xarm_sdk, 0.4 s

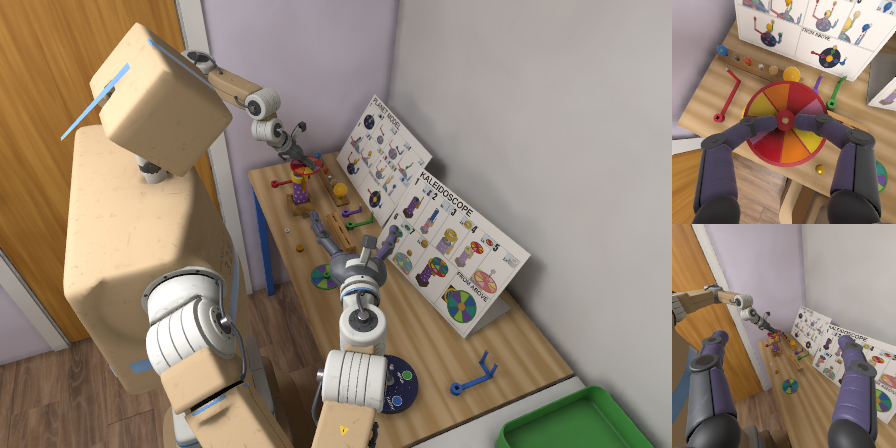R 324 -124 532, 33 94 -7, 92 -33 -20, 126, tips 0 -74 146, 0 74 147. L 410 465 229, 53 27 -81, 45 -89 0, 16, tips 0 19 130, 0 -14 131. Base. Camera 85 -648 1098, 26 67 -70, 94 -34 2
right.set_servo_cartesian([324.3, -124.1, 531.9, -108.9, -77.5, -0.7])
right.set_gripper_position(850)
right.move_thumb(0.0, -74.4, 146.1)
right.move_index(0.0, 73.6, 146.7)
left.set_servo_cartesian([409.7, 465.0, 228.6, 179.8, -36.3, 27.1])
left.set_gripper_position(111)
left.move_thumb(0.0, 18.6, 130.1)
left.move_index(0.0, -14.5, 130.9)
base.move(0.0, 0.0, 0.0)

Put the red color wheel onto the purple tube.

right.set_servo_cartesian([325.0, -124.2, 531.7, -108.8, -77.5, -0.8])
left.set_servo_cartesian([402.9, 479.6, 222.0, 180.0, -36.6, 27.5])
left.set_gripper_position(8)
left.move_thumb(0.0, 15.2, 128.7)
left.move_index(0.0, -7.9, 127.4)
